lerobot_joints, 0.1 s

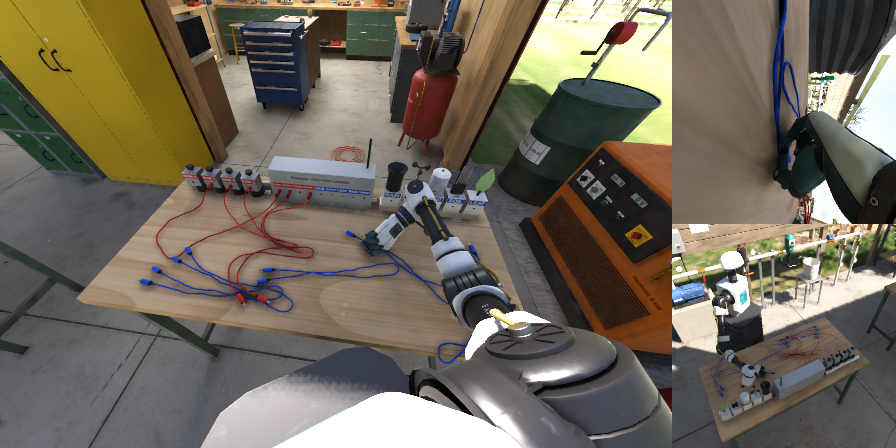R joints 24 34 71 89 -106 -153, 460 -302 3, 50 56 -67, -74 67 0, 1, tips 18 34 106, 19 58 108, 7 43 66, -10 40 59, -21 40 54. Torso joints 395. Base. Head -22 48. Camera 70 -34 635, 61 -25 -75, -37 -93 0
{"j1.pos": 24.4, "j2.pos": 33.7, "j3.pos": 70.5, "j4.pos": 89.1, "j5.pos": -105.7, "j6.pos": -153.2, "grip.pos": 2, "thumb_x.pos": 17.7, "thumb_y.pos": 34.2, "thumb_z.pos": 106.3, "index_x.pos": 19.3, "index_y.pos": 58.1, "index_z.pos": 108.0, "middle_x.pos": 6.6, "middle_y.pos": 43.3, "middle_z.pos": 66.5, "ring_x.pos": -9.6, "ring_y.pos": 40.2, "ring_z.pos": 59.2, "little_x.pos": -21.0, "little_y.pos": 39.7, "little_z.pos": 53.7, "t1.pos": 394.9, "forward.pos": 0.0, "left.pos": 0.0, "turn_left.pos": 0.0, "pan.pos": -21.9, "tilt.pos": 48.0}

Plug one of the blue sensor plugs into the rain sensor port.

{"j1.pos": 23.9, "j2.pos": 34.6, "j3.pos": 72.6, "j4.pos": 90.5, "j5.pos": -105.7, "j6.pos": -151.4, "grip.pos": 0, "thumb_x.pos": 19.2, "thumb_y.pos": 51.2, "thumb_z.pos": 96.3, "index_x.pos": 21.4, "index_y.pos": 41.3, "index_z.pos": 97.6, "middle_x.pos": 6.6, "middle_y.pos": 43.3, "middle_z.pos": 64.5, "ring_x.pos": -9.6, "ring_y.pos": 41.3, "ring_z.pos": 56.9, "little_x.pos": -20.7, "little_y.pos": 40.0, "little_z.pos": 52.8, "t1.pos": 394.9, "forward.pos": 0.0, "left.pos": 0.1, "turn_left.pos": 0.0, "pan.pos": -21.9, "tilt.pos": 48.0}
